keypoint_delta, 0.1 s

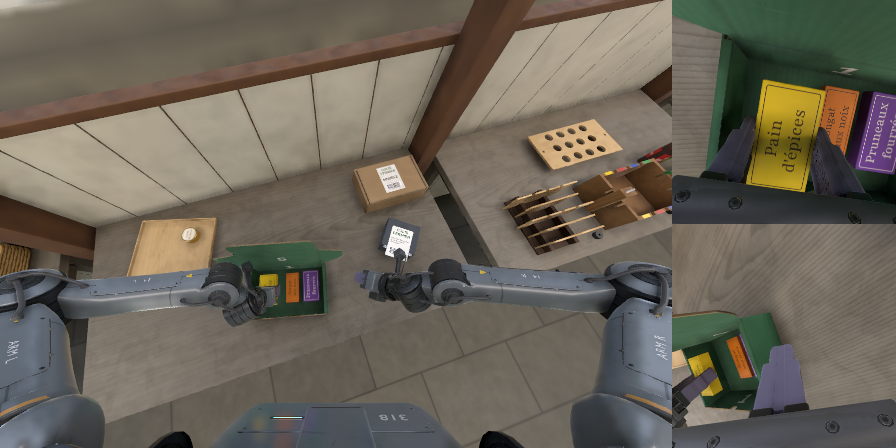R 72 700 96, -49 83 27, 84 53 -11, 0. L -220 755 63, -2 97 26, 100 0 7, 53. Base. Head 0 69. Camera 840, 0 93 36, 100 0 0

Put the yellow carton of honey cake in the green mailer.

R500500500499500500499500500 L500549507495501501504501501 B500500500
